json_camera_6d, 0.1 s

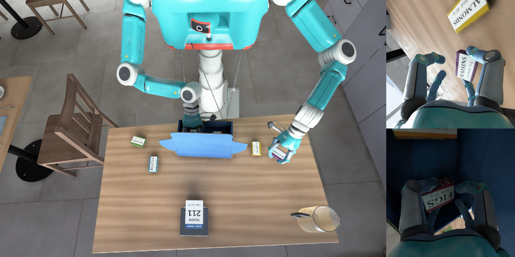R -2 44 934, 2 86 50, -79 32 -52, 46, tips 0 -37 123, 22 0 119, 0 22 120, -37 0 123. L 338 113 866, -28 75 60, -13 -65 75, 54, tips 0 45 123, 23 0 120, 0 -22 119, -44 0 123. Base. Camera 918, -9 -42 -90
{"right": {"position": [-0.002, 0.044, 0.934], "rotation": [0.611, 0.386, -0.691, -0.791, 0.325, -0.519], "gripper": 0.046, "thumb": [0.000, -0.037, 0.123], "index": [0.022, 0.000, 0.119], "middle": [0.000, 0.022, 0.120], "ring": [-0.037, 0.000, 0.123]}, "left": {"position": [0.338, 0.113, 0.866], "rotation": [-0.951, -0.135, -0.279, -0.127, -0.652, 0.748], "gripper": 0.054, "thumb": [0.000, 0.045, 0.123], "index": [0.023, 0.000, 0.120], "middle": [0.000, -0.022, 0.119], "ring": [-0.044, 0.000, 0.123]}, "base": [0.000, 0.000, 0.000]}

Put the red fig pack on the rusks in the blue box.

{"right": {"position": [-0.002, 0.044, 0.935], "rotation": [0.612, 0.388, -0.690, -0.791, 0.327, -0.518], "gripper": 0.051, "thumb": [0.000, -0.040, 0.123], "index": [0.026, 0.000, 0.120], "middle": [0.000, 0.026, 0.120], "ring": [-0.040, 0.000, 0.123]}, "left": {"position": [0.338, 0.113, 0.866], "rotation": [-0.951, -0.135, -0.279, -0.127, -0.652, 0.748], "gripper": 0.039, "thumb": [0.000, 0.033, 0.121], "index": [0.023, 0.000, 0.120], "middle": [0.000, -0.022, 0.119], "ring": [-0.024, 0.005, 0.119]}, "base": [0.000, 0.000, 0.000]}
